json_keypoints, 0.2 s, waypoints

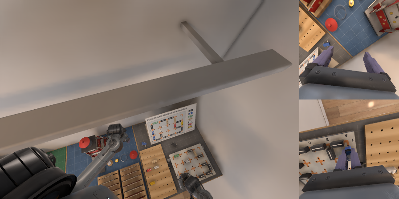R 243 -224 56, 0 0 -100, -77 64 0, 15. L 240 280 188, 0 0 -100, 0 100 0, 94. Base. Camera 216 35 1021, 42 26 -87, 54 -84 0
{"right": {"points": [243.2, -224.7, 176.3, 256.7, -235.5, 56.3, 229.8, -213.2, 56.3]}, "left": {"points": [240.1, 280.7, 307.5, 239.8, 337.4, 187.4, 239.8, 223.4, 187.7]}, "base": [0.0, 0.0, 0.000]}

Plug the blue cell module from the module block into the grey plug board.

{"right": {"points": [242.5, -223.9, 172.6, 250.3, -229.9, 52.6, 234.9, -217.1, 52.6]}, "base": [-0.1, 0.0, 0.000]}
